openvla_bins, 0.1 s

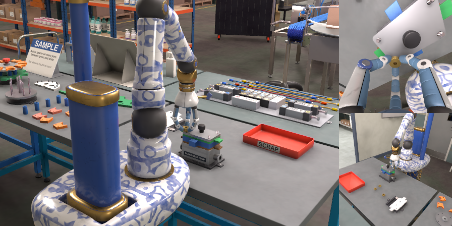R 64 53 1668, 0 93 36, -22 35 -91, 20, tips 0 -18 147, 15 9 147, -15 9 147. Base. Camera 784, 1 -93 -36

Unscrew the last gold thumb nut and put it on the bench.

128 128 128 128 121 125 7 128 128 128 129 129 129 128 129 129 128 128 128
